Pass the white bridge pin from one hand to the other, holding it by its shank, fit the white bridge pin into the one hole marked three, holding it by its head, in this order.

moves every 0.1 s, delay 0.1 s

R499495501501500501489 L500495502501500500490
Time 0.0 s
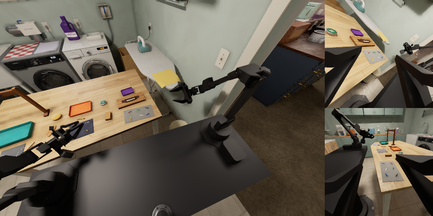C551 R514623374403508478477482596066 L391622324553512584580459456066

R497496501505500501500 L501496504502501502500
R493496501511500502486 L504497509503502505495
R485500500522499502500 L508497515506504512500
R478504499533498501495 L513496522509507519495
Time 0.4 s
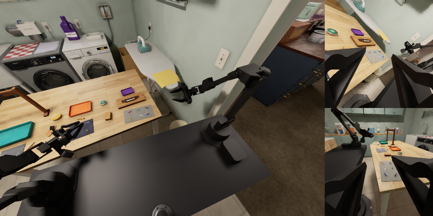C551 R512624374403510479477474594050 L392623326553514583581464454051

R470510499544497501500 L517496528513510526500
R464514499553496500495 L521497534515513532494
R459516498559494500500 L524497537517515535500
R456516497561492499494 L525497539518517537495
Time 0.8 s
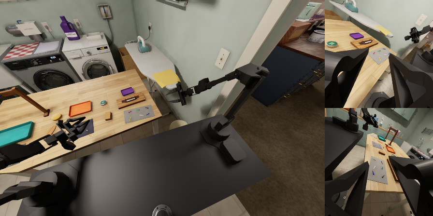C551 R503629373404521482473430566040 L397624334558522579581498441040

R455515497562490498500 L525498539519518537500
R455514497562488497490 L524498539519519536490
R455514498561486496500 L524497539520520535500
R456514498561484495494 L525496539521522535495
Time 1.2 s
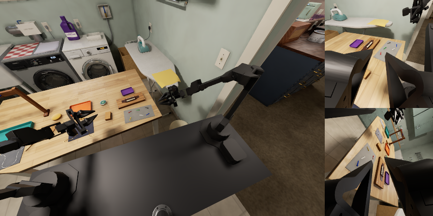C551 R490636372407535489465406501024 L404625346562532571560540430025

R456515499560482494500 L526495539521523534500
R457515499559480493500 L526496539522524533500
R457515498558478492500 L526496540522525532500
R456515498557475491500 L527496541522526531500
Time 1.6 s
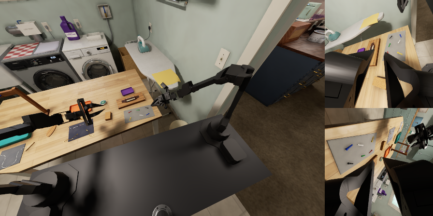C551 R478643371413548496465432436018 L412626357566541563521570432020

R456517498554475491500 L527495541521524529500
R456520500549475491500 L527495541520523525500
R459522501541479492500 L526495539516518520500
R462523502531483493500 L524495536512514513500
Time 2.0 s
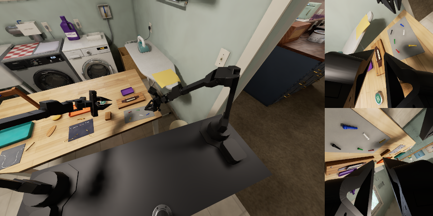C551 R466652370419559503483481403018 L419627369567550555483582446020

R468521502521489496500 L521494531508509508500
R475516501512493499500 L518493525
R482508500 L513492518
L509491511503501500500
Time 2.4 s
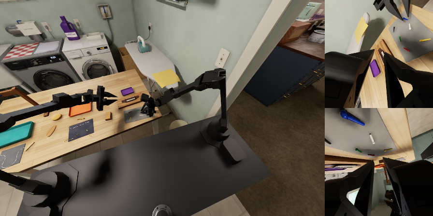C551 R459660370422562505493500400018 L424629377567552552473583451020

L506490507
hold
hold
hold
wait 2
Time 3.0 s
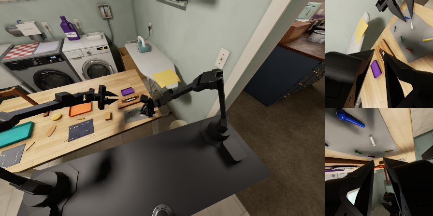C551 R458661371422562506493500400018 L424629378567552552473583452020

R493494500
R493498501
R494503502
R495506503501500502500
R496508505
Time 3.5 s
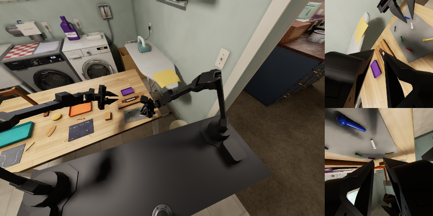C551 R458664371422563505493501400018 L424629378567552552473583452020

R498509506500501501500
R498508507
R498505508
R497501507
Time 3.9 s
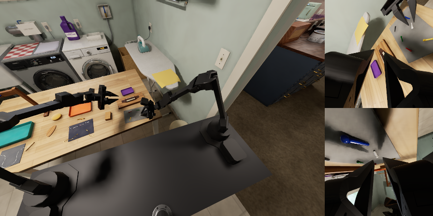C551 R459669371423564505493500400018 L424629378567552552473583452020

hold
hold
hold
hold
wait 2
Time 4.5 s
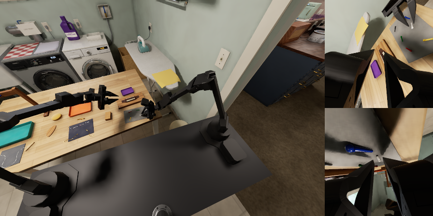C551 R459670372423564506493500400018 L424629378567552552473583452020

hold
R495493504
R495494504
hold
R495493505
hold
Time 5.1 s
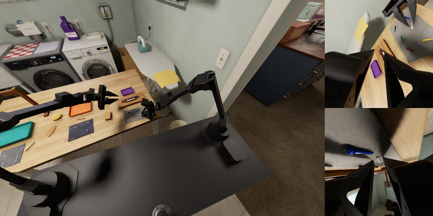C551 R459671372423564505493500400018 L424629378567552553473583452020

R495492505
hold
R495492505501500502482
hold
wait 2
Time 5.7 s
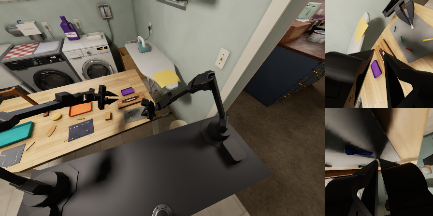C551 R459671371423564505494500400003 L424629378567552553473583452020

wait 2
R495481506501501504500 L505490504
R494470507502501505500 L506491506
R494461510 L510494509
R494452513502502506500 L513496511503501500500
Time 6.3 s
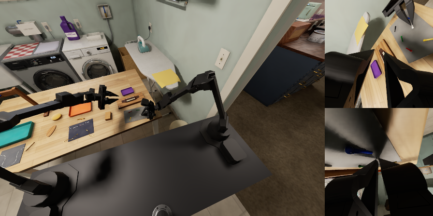C551 R459669372423563505493500400003 L425629379567552553473583452020

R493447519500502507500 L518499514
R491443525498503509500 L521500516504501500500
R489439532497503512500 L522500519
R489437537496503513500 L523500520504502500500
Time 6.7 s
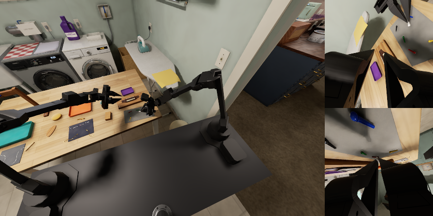C551 R458659377421561505490495401003 L429633382567553553472583452020

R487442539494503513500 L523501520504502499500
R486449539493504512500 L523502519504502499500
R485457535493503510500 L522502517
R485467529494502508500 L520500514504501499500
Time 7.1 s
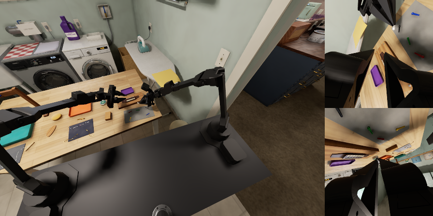C551 R455647388415553504486484402003 L435637388567552552471584454020

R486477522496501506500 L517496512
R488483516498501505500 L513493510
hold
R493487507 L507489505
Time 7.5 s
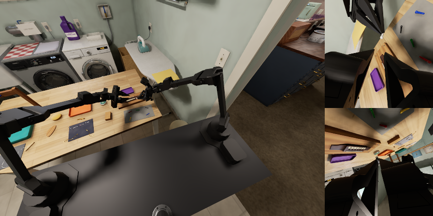C551 R452644392414550502486479403003 L438639390568552552471584454020

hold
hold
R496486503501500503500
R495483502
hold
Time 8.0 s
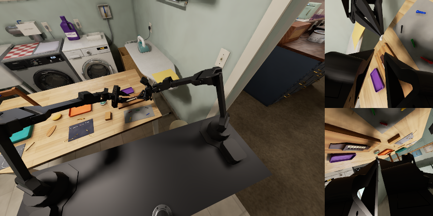C551 R452644392413550502486479403003 L438640390567552552471584454020

hold
R496483501 L508489504
L511491505503501500500
L516493506503502501500
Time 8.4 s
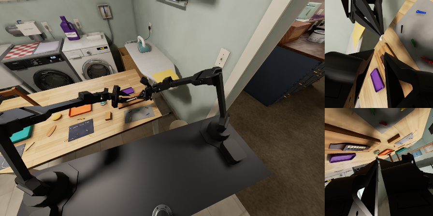C551 R452644392414550502486479403003 L439640391567552553471584454020

L520495507503503502500
L523497509503504502500
L523498510503504502500
L521496509503503502500
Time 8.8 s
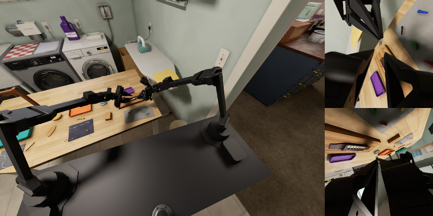C551 R452644392414550502486479403003 L444643392567554551467583456020

L518493507
L513490506
L509489504503501500500
L506488504
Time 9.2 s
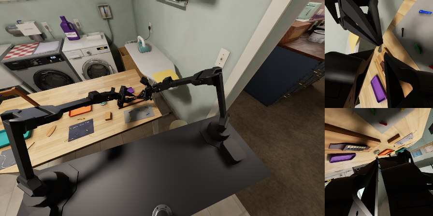C551 R452644392414550502486479403003 L447644393567555550464583456020

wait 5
L504487504
L504487505
hold
L503488505
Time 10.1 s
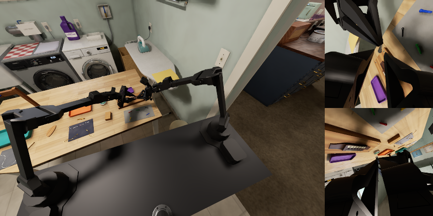C551 R452644392414550502486479403003 L447644394567556550463582457020

L503488505
hold
hold
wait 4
L502487504502500498480
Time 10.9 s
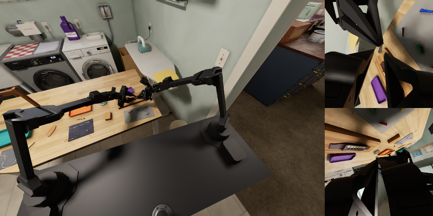C551 R452644392414550502486479403003 L447645394567556549463582457020

hold
hold
hold
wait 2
R496483502501500504517
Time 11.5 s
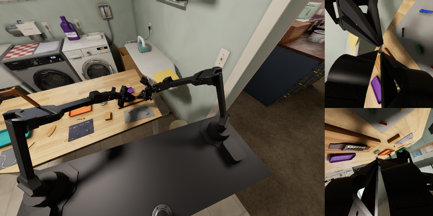C551 R452644392414550502486479403003 L447645394567556549463582457006

hold
hold
R496484502
R496484502502500503500
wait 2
R500479503 L500487505502499499500
R504474503503500504500 L497487506503499499500
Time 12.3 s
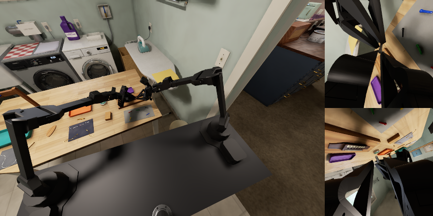C551 R452643392413550502486479403020 L448645394567556549463582457006

R511470503 L495487507504501501500
R518468502504501504500 L492487509507503504500
R522469501505501503500 L488489511512507509500
R524470499506500503500 L484489514519512514500
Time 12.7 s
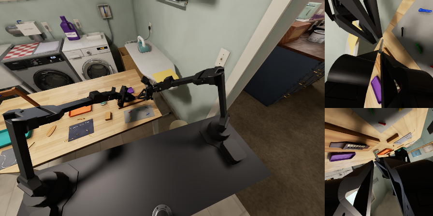C551 R455641392413550502486480403020 L447645394566557549460582459006

R523472494509499502500 L480490518525517521500
R523474490511498502500 L476489521530521526500
R522476487513497502500 L474489524533524530500
R520477486513497502500 L473489525535527532500
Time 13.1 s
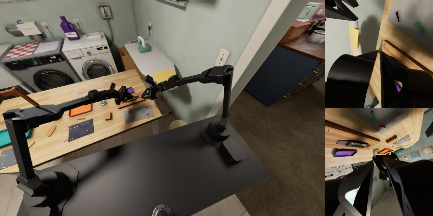C551 R463638390414550505488488401020 L441646397563560550436576490006

R518478486511497501500 L473490524534528532500
R515479487509497501500 L473490524533528533500
R511480488507498502500 L474492523532528532500
R508481490 L477495523530527531500
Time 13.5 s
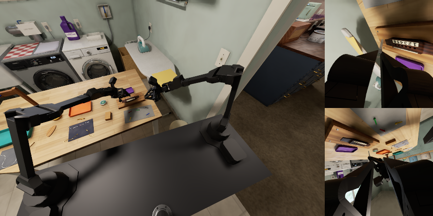C551 R469636386414551507491498400020 L433647403557564553418543536006

R504482493504499503500 L482498522526523527500
L487499521521518522500
L496499518516513515500
L502497515511508509500
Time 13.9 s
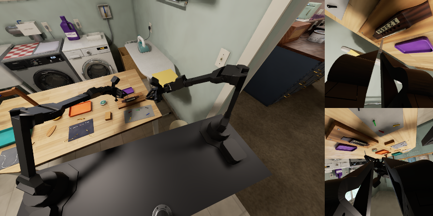C551 R471635384414551508492501400020 L428650408551566554424506564006

L504494511507504504500
hold
hold
hold
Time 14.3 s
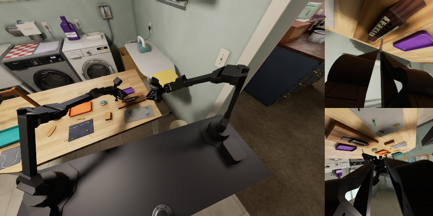C551 R471635384414551508492501400020 L428653410550567555427499568006

R498486500502500503500
R498488501502500502500
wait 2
R498488501
hold
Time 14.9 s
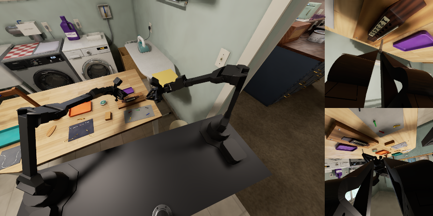C551 R471635384415552508492501400020 L428653410550567555427499568006

hold
L506488506503501500500
L507491507501501500500
L509495508499501500500
L510498508497501500500
L510498507497501500500
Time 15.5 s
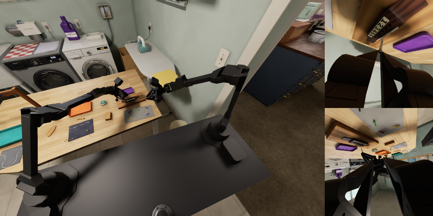C551 R471635384415552508492501400020 L429655411550569553427500568006

L509497506497501500500
hold
hold
hold
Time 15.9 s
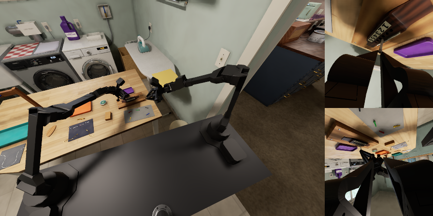C551 R471635384415552508492501400020 L430658412549572549427503569006

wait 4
L505488504
L504489504
L504490504
L503490505
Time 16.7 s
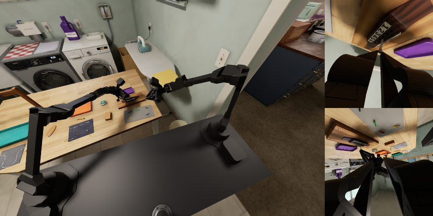C551 R471635384415552508492501400020 L430658412549572549427503569006

hold
hold
hold
hold
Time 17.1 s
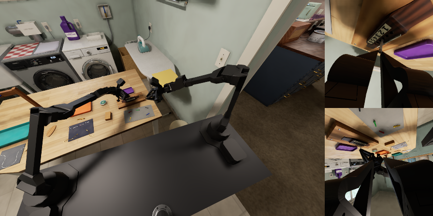C551 R471635384415552508492501400020 L430659412550572548428504569006

hold
hold
hold
L502486505
L501486505
L500486505
L499487506
L499487506503499499500
hold
hold
hold
hold
hold
L498487505
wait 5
L497488505502500499500
L496488505
hold
hold
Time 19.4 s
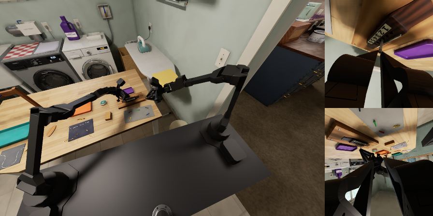C551 R471635384415552508492501400020 L430659412550572548428504569006

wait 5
L499489505
L500490505
L502491504
L503493504
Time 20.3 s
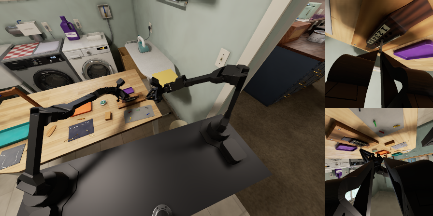C551 R471635384415552508492501400020 L429659412550572548428504569006

hold
hold
hold
hold
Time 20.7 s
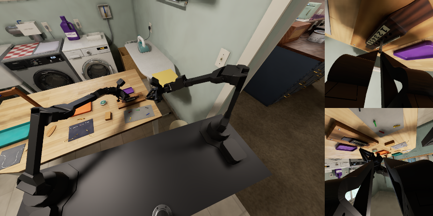C551 R471635384415552508492501400020 L430660412550572548427504569006

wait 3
L503490502502501500500
hold
L503491501
hold
L504491502
hold
hold
L504499499
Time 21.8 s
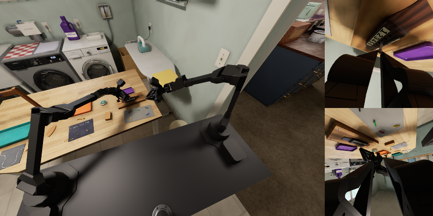C551 R471635384415552508492501400020 L430660412549573548428504569006

L504507497
L503515495
L502519493
L502518493499501500500
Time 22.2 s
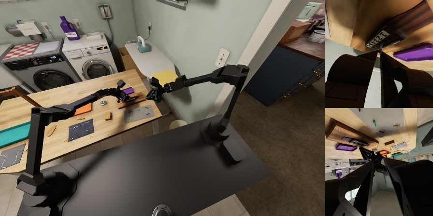C551 R471635385415552508492501400020 L430662412550571550428502569006

hold
hold
L501518491
L500520490
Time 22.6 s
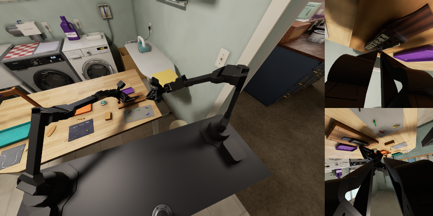C551 R471635385415552508492501400020 L430663412550570551427502569006

L500523489
L499525489
L499525488
L499525488
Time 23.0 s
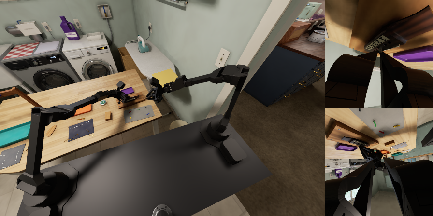C551 R471635385415552508492501400020 L430663412551569552427502568006

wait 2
L498526488
L498527489
hold
L498528489
hold
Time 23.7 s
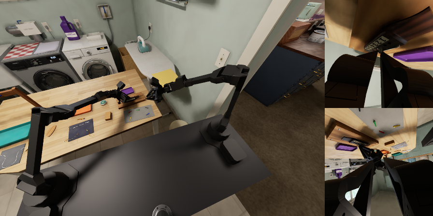C551 R471635385415552508492501400020 L430663412551568553427502568006

hold
hold
hold
L498527488
L498529488
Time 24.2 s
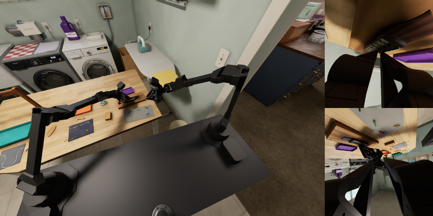C551 R471635384415552508492501400020 L430664412551568553427502568006

L498530488
L498531487
hold
hold
